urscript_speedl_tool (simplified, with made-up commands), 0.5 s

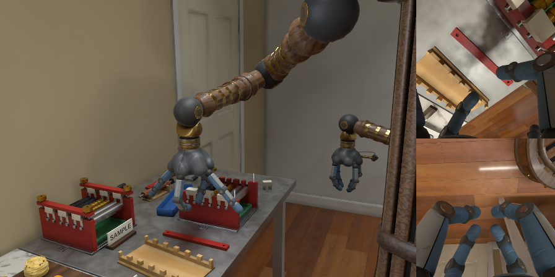R 586 584 1460, 0 100 0, -97 1 -26, 31, tips 0 -25 178, 26 0 179, 0 26 178, -26 0 179. L -59 432 962, 0 100 0, 46 0 89, 46, tips 0 36 167, 145 0 158, 0 -30 163, -146 0 157. Base. Camera 1309, -1 23 97, 100 3 0

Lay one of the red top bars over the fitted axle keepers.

right: speedl(in_tool([0.000, 0.000, 0.000, 0.00, 0.00, 0.00]), a=5)
right: rq_move(214)
right: set_thumb([0.000, 0.000, 0.000])
right: set_index([0.000, 0.000, 0.000])
right: set_middle([0.000, 0.000, 0.000])
right: set_ring([0.000, 0.000, 0.000])
left: speedl(in_tool([-0.001, 0.001, 0.119, 0.00, 0.00, 0.00]), a=5)
left: rq_move(209)
left: set_thumb([0.000, -0.002, -0.001])
left: set_index([0.002, 0.000, 0.000])
left: set_middle([0.000, 0.003, 0.001])
left: set_ring([0.000, 0.002, 0.000])
set_base([0.000, 0.000, 0.000])
